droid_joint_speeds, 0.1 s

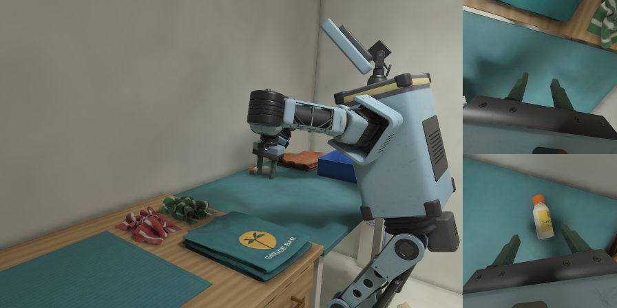R joints 98 40 -91 72 -97 51 2, 666 -246 913, 41 25 -88, 53 -85 0, 84. L joints 135 62 -123 133 88 -70 -21, 374 261 985, 11 -5 -99, 99 1 11, 46. Torso joints 465. Base. Camera -336 1374 1381, 60 -76 -24, -78 -62 2

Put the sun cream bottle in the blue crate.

[0.01, 0.02, 0.00, 0.05, -0.02, 0.00, 0.03, 0.24, 0.01, 0.02, 0.00, 0.03, -0.01, -0.01, 0.02, 0.58, 0.000, 0.000, 0.000, 0.00]
